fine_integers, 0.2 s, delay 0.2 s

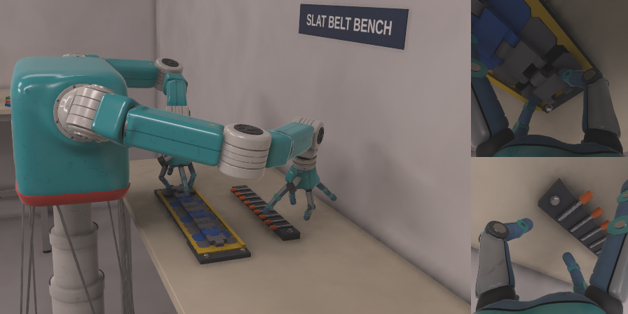R 546 -236 70, 7 17 -98, -1 99 17, 62, tips 0 -37 123, 96 0 109, 0 38 123, -97 0 108. L 309 97 34, 1 1 -100, -100 -2 -1, 37, tips 0 24 122, 98 0 106, 0 -26 123, -98 0 107. Base. Camera -67 -1377 586, 34 90 -29, 94 -35 3
54588,-23616,7008,-76,30554,2629,6162,0,-3736,12291,9586,0,10865,0,3766,12319,-9662,0,10814,30942,9674,3383,-22318,21963,-40,3720,0,2425,12232,9794,0,10644,0,-2635,12266,-9788,0,10668,0,0,0

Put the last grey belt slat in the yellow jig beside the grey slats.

54586,-23618,7008,-76,30554,2632,6191,0,-3787,12281,9534,0,10918,0,3834,12312,-9684,0,10853,31098,9302,3390,-22322,21975,-54,2260,0,-217,10770,9770,0,10654,0,1097,9844,-9817,0,10641,-5,0,1
